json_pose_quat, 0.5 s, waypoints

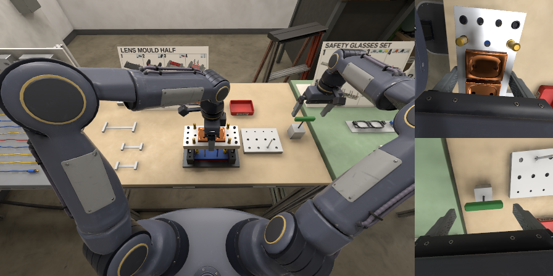R 520 -417 152, 0 0 -100, -1 100 0, 110. L 401 -15 154, 0 0 -100, 100 0 0, 90. Base. Head 0 55. Camera 46 -2 656, 57 0 -82, 0 -100 0
{"right": {"position": [0.520, -0.417, 0.152], "rotation": [0.001, 0.004, -1.000, -0.001], "gripper": 0.110}, "left": {"position": [0.401, -0.015, 0.154], "rotation": [0.002, -0.707, -0.708, 0.001], "gripper": 0.090}, "base": [0.000, 0.000, 0.000], "head": [0.000, 0.961]}

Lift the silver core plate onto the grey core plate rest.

{"right": {"position": [0.519, -0.417, 0.152]}, "left": {"position": [0.401, -0.016, 0.170], "rotation": [0.002, -0.707, -0.708, 0.000], "gripper": 0.070}}
